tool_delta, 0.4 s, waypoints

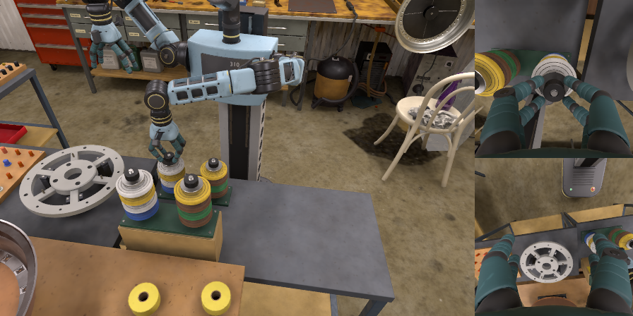R -401 442 949, 0 100 0, 96 0 -29, 112, tips 19 -66 131, 19 66 131, -19 66 131, -19 -66 131. L -218 655 742, 0 100 0, -100 0 10, 28, tips 19 22 131, 19 -22 131, -19 -22 131, -19 22 131. Base. Camera 1610, 0 67 74, 100 -1 0

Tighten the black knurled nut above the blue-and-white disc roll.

R500500500 L500500500500500387501t500500500i500499500m500500500r500500500 B500500500
